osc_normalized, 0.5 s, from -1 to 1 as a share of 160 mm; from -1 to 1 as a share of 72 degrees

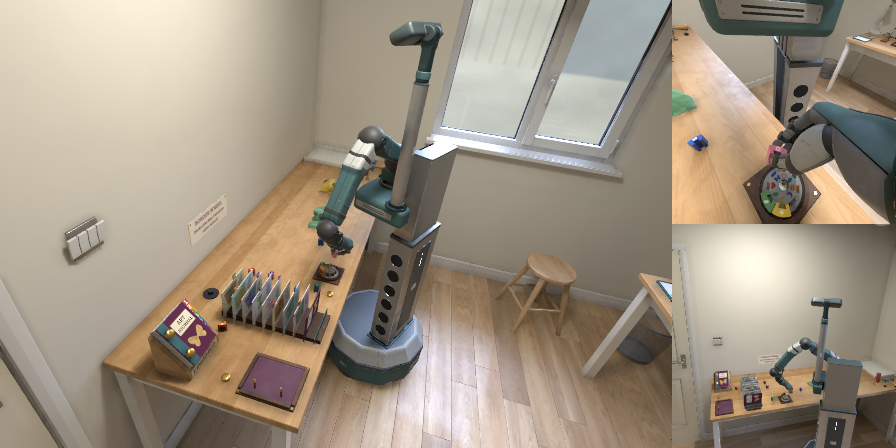R 50 391 105, 52 -18 -84, -56 -81 -18, 9, tips 15 33 125, 22 57 126, 4 58 125. Base. Camera -641 1326 967, 51 -67 -53, -76 -65 9

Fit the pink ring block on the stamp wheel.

[-0.108, -0.008, -0.090, -0.102, 0.094, 0.154, 1.00, 0.009, -0.001, 0.006, -0.003, -0.007, -0.004, -0.001, 0.004, 0.008, 0.000, 0.000, 0.000]
